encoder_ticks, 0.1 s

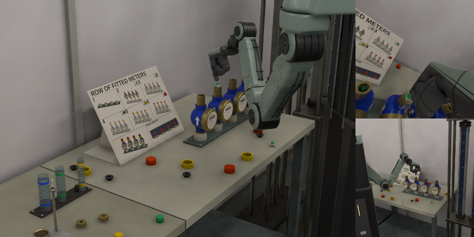R joints 85 31 115 12 -105 -13, 189 -589 241, 1 -10 -100, 42 -90 9, 0, tips 27 53 97, 23 58 149, 7 52 90, -14 49 80. Torso joints 650. Base. Camera 753 1593 941, -17 -92 -37, -98 18 0
3018,2401,3360,2187,854,1901,0,27,53,97,23,58,149,7,52,90,-14,49,80,650,0,0,2048

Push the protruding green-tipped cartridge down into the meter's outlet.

3054,2360,3389,2259,922,1913,0,27,53,96,24,57,149,7,52,90,-14,49,80,650,0,0,2048
